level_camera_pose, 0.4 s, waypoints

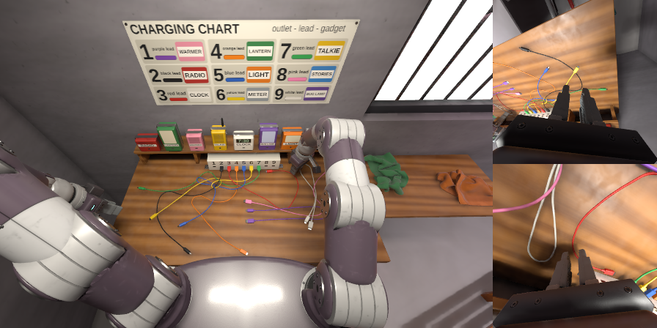R 224 751 548, -6 100 8, -80 0 -60, 18. L -419 590 283, 20 95 24, -87 6 48, 23. Base. Head 0 52. Camera 1618, 0 79 61, 100 0 0
R556688387494600508420500440018 L395648321520595524413506548023 B500500500 E500500

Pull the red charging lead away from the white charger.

R556696387494599508420500440014
